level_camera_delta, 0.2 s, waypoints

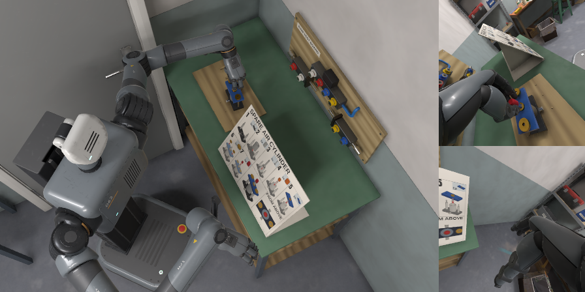R 3 1450 291, 0 100 0, 91 0 -41, 96, tips 17 -13 122, 29 106 124, 6 107 125, -18 107 121. L -2 1605 993, 1 100 0, -48 0 88, 14, tips 17 -31 123, 25 -61 125, 6 -63 124, -13 -42 57. Camera 1745, -3 91 40, 100 4 0

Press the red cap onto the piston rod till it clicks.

R500500500 L500500500500488500513t500509500i501490500m500491500r500501504
